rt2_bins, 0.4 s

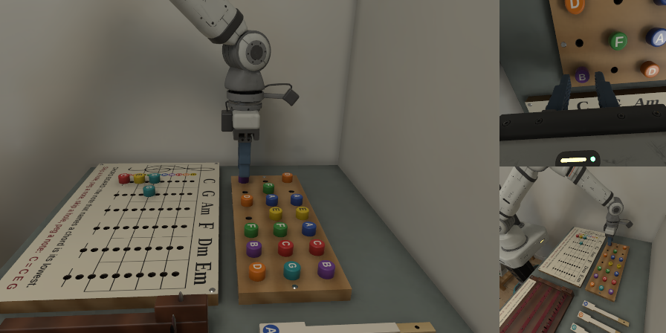R 615 249 33, -1 0 -100, 0 -100 0, 34. Camera 571 -434 305, 8 93 -37, 100 -7 2

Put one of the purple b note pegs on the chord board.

0 129 128 125 128 128 128 177
